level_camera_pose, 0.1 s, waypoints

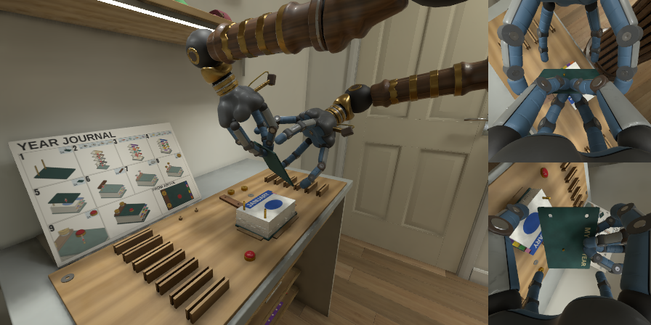R 104 169 611, -81 53 -25, -57 -60 57, 186, tips 0 -103 179, 103 0 179, 0 102 179, -103 0 179. L 54 147 596, 51 85 15, 78 -38 -50, 5, tips 0 13 178, 11 1 178, -1 -12 178, -12 -1 178. Base. Camera 1168, 0 30 95, 100 1 0
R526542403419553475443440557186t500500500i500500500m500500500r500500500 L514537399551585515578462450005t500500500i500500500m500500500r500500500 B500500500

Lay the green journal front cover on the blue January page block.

R525543403419553475443440557184t500503500i497500500m500498500r503500500 L513537399550585515578463449000t500488493i481498488m503517489r518505489 B500499500
